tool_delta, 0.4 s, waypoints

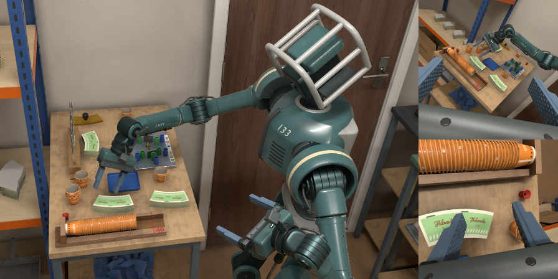R -248 1173 1306, -32 87 -38, -84 -44 -30, 60. L 132 892 919, -70 20 69, 66 -20 73, 110. Base. Camera 1287, 4 59 80, 100 -7 0

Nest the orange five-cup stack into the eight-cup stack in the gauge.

R464526496487512548500 L500500500 B500500500
